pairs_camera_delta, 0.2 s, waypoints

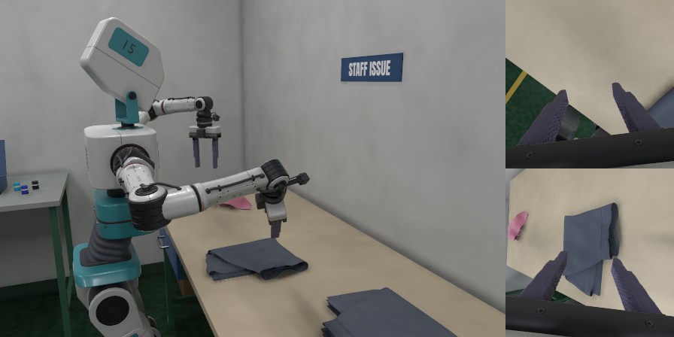R 56 157 1227, 2 55 84, 20 82 -54, 73. L -198 -15 1784, 2 98 21, 93 6 -36, 73. Base. Camera 1441, -2 -98 -21

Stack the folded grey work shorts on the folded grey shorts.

R: position x=+5 y=+0 z=+23 rotation rx=-3.1 ry=+0.1 rz=-0.3 | L: position x=+4 y=+13 z=-17 rotation rx=-0.1 ry=-7.8 rz=-1.7 | base forward=+0 left=+0 turn_left=+0.0
